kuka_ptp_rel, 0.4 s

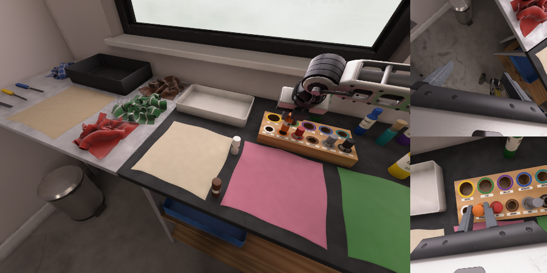R joints 89 65 -94 112 -122 79 78, 497 -333 109, 44 -23 -87, -45 -89 1, 23. L joints 103 107 -79 127 93 -98 -150, 294 441 208, 25 5 -97, 17 -99 0, 110. Torso joints 442. Base. Head -8 45. Camera 120 -11 438, 70 -10 -71, -14 -99 0

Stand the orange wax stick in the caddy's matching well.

R: PTP_REL {A1 -0.44, A2 -0.07, A3 -0.16, A4 0.01, A5 -0.45, A6 -0.34, A7 0.33}
R: GRIP(20.2)
L: PTP_REL {A1 0.02, A2 0.05, A3 0.02, A4 0.03, A5 0.02, A6 -0.01, A7 -0.01}
